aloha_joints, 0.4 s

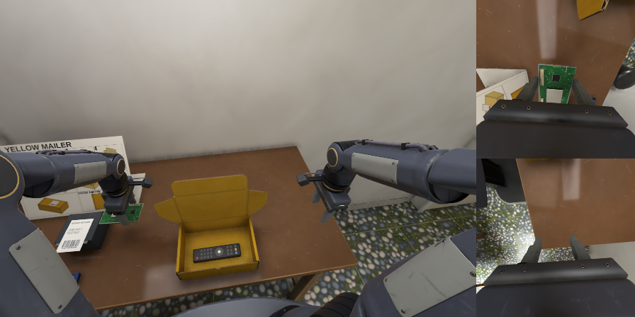R joints -19 8 -30 117 -20 54 -90, 356 -302 212, 0 0 -100, 100 0 0, 56. L joints -5 31 -15 100 -24 48 -86, 470 301 145, 1 10 -99, -100 6 -1, 69. Torso joints 570. Base. Camera 54 -11 766, 70 -10 -71, -13 -99 0
[-0.081, 0.543, -0.269, 1.747, -0.422, 0.831, -1.496, 0.63, -0.330, 0.131, -0.532, 2.048, -0.344, 0.939, -1.570, 0.51, 0.570, 0.000, 0.000, 0.000]

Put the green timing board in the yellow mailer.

[-0.279, 0.264, -0.267, 2.054, -0.500, 0.903, -1.265, 0.60, -0.329, 0.133, -0.532, 2.046, -0.343, 0.939, -1.571, 0.51, 0.569, 0.000, 0.000, 0.000]
